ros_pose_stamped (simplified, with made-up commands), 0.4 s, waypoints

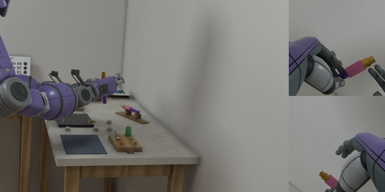R 461 70 223, 4 100 0, 98 -4 18, 95, tips 15 -8 124, 24 101 125, 6 103 125, -10 40 66. L 470 134 165, 64 -77 -2, -76 -62 -17, 7, tips 15 -35 123, 25 -57 126, 7 -58 125, -10 -42 56. Base. Camera 217 -1682 528, 22 96 -20, 97 -21 8
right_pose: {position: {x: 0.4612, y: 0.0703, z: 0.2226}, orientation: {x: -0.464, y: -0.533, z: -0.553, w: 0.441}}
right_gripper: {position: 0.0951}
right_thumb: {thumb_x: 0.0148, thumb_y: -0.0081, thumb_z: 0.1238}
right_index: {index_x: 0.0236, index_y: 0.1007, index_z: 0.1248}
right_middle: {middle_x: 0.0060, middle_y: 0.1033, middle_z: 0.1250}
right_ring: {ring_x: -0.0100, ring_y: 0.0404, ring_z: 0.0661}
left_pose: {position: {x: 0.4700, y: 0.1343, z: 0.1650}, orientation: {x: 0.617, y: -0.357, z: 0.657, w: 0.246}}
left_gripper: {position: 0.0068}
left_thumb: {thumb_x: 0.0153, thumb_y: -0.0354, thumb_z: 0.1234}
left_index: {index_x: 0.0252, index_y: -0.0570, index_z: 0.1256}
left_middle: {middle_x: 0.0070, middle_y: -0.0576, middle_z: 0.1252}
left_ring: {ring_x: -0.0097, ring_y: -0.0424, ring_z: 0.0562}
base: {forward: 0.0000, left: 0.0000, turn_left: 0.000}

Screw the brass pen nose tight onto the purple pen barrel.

right_pose: {position: {x: 0.4743, y: 0.0440, z: 0.1912}, orientation: {x: -0.456, y: -0.689, z: -0.440, w: 0.351}}
right_gripper: {position: 0.0533}
right_thumb: {thumb_x: 0.0148, thumb_y: 0.0157, thumb_z: 0.1242}
right_index: {index_x: 0.0236, index_y: 0.0777, index_z: 0.1252}
right_middle: {middle_x: 0.0060, middle_y: 0.0823, middle_z: 0.1249}
right_ring: {ring_x: -0.0100, ring_y: 0.0404, ring_z: 0.0657}
left_pose: {position: {x: 0.4736, y: 0.1023, z: 0.1445}, orientation: {x: 0.624, y: -0.488, z: 0.498, w: 0.354}}
left_gripper: {position: 0.0000}
left_thumb: {thumb_x: 0.0231, thumb_y: -0.0794, thumb_z: 0.0954}
left_index: {index_x: 0.0180, index_y: -0.0317, index_z: 0.1124}
left_middle: {middle_x: 0.0041, middle_y: -0.0335, middle_z: 0.1100}
